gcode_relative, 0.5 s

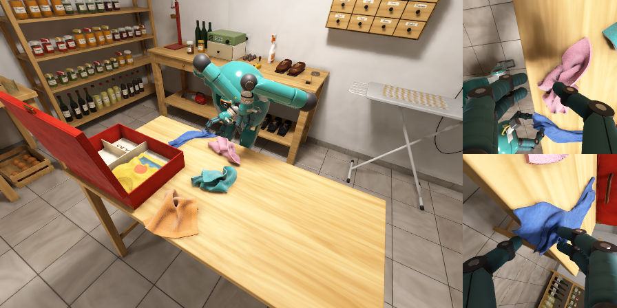R 394 45 10, 61 -45 -65, 52 -39 76, 48, tips 0 -33 145, 12 32 147, -12 32 146. L 443 273 140, -1 -1 -100, 99 -17 -1, 35, tips 0 27 145, 12 -25 147, -12 -26 147. Base. Camera 1271 660 714, -68 -37 -63, -51 86 5

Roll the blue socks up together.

T1 G91 G1 X10.1 Y-4.7 Z1.7 A0.6 B0.9 C0.0 S48.4
T2 G91 G1 X0.0 Y0.0 Z0.0 A0.0 B0.0 C0.0 S34.6
